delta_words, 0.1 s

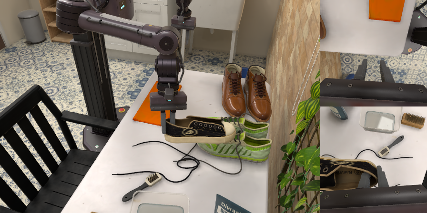R 10 602 624, -2 94 -35, -99 -5 -10, 15. L 99 588 1238, 0 100 0, -95 0 32, 30. Camera 775, -2 63 78, 100 2 0

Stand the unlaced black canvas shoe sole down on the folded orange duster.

R left 12 up 5 away 50 ccw 11 tipleft 1 close 15 L right 0
